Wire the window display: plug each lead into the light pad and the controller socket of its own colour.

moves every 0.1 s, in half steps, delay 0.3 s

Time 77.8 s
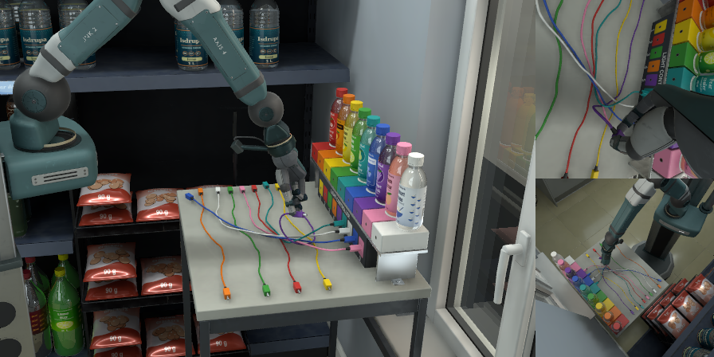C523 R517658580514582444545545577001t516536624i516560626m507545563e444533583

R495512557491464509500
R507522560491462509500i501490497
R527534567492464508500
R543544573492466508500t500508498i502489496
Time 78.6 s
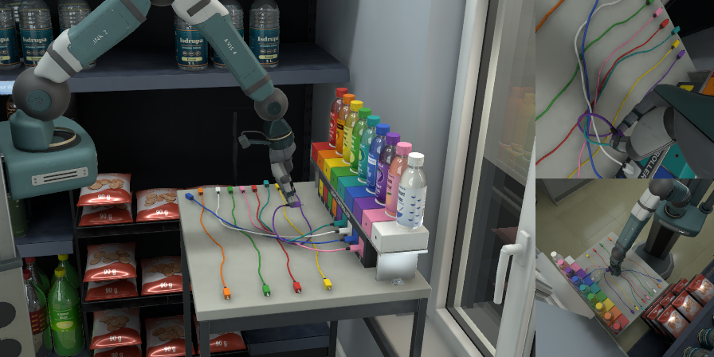C523 R518664603533577446497558581001t516536624i516559626m507545563e448540595

R543526523t502519493i502481492
R545524517500498500500
R542522512t503518493
R536518508
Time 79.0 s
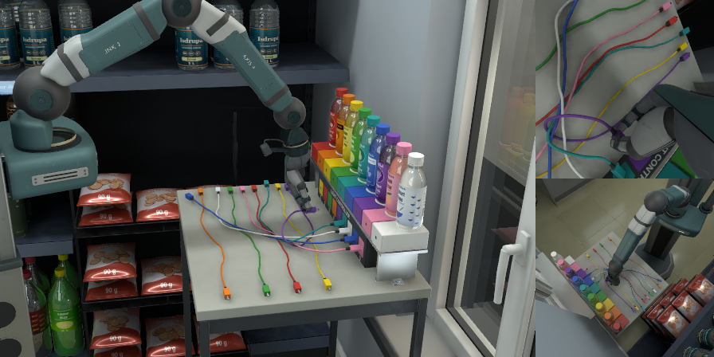C523 R527672613538577449484560578001t515536624i517558625m507545563e455551601

R521510504
R507504501
Rt502513496i502487495
Rt502508498i502492497
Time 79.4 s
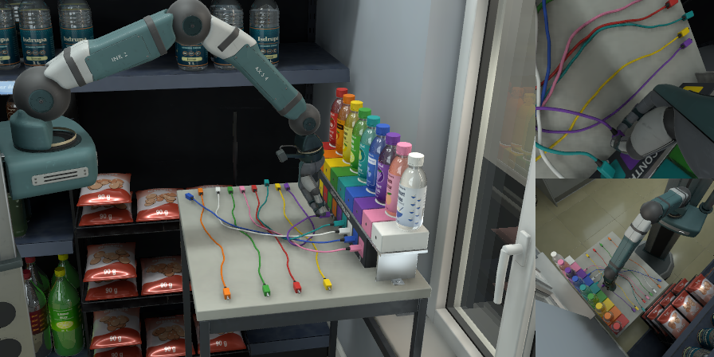C523 R536677615539577449483560578000t515536624i516558625m507545563e460561602

hold
R505500502502502499500
R511500504501506497500
R511500504
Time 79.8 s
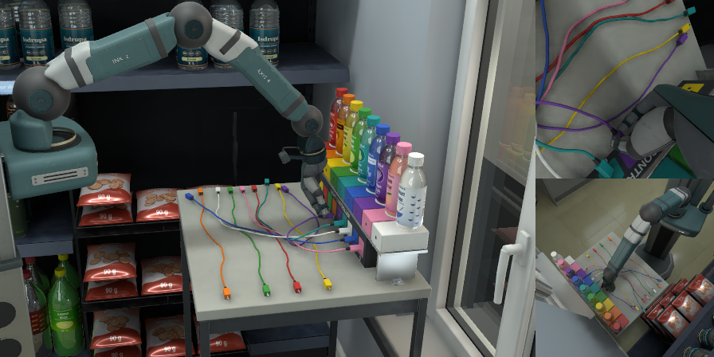C523 R537677616539577449483560578001t515536624i516558625m507545563e460562602

R510500502
R510500502500500500500
R510500502
Rt501510497i500491497
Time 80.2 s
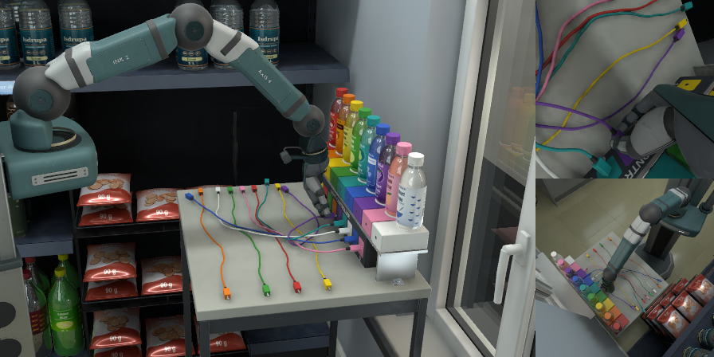C523 R539677616538577449486560579002t516535624i517559625m507545563e460563602

Rt501512496i501489496
R504500500t500514495i501487496
Rt500516494i502486495
Rt501517494i503484494
